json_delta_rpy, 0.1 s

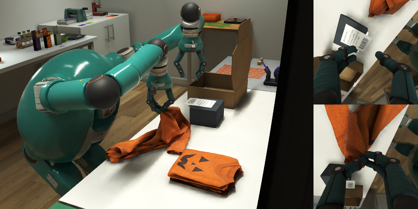R 398 6 894, -5 16 -99, -96 -27 0, 0, tips 0 -5 142, 12 6 144, -12 5 144. L 430 191 980, 0 0 -100, -87 -50 0, 43, tips 0 31 145, 12 -29 147, -12 -29 146. Base. Camera 996 -1056 1408, -46 80 -38, 87 49 -3

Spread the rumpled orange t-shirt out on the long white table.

{"right": {"position": {"x": -7.1, "y": -1.3, "z": -0.4}, "rotation": {"roll": 1.6, "pitch": -0.1, "yaw": -0.2}}}
